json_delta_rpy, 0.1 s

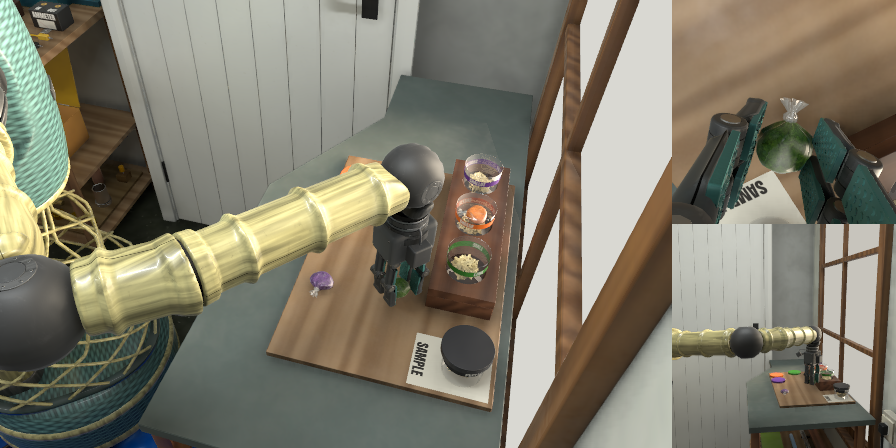R 643 -671 882, 1 1 -100, 100 9 1, 37. Camera 301 -1176 1631, 29 64 -71, 91 -41 1

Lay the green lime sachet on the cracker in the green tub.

{"arm": {"position": {"x": 14.0, "y": -0.6, "z": 17.5}, "rotation": {"roll": 0.5, "pitch": 0.3, "yaw": 4.1}}}
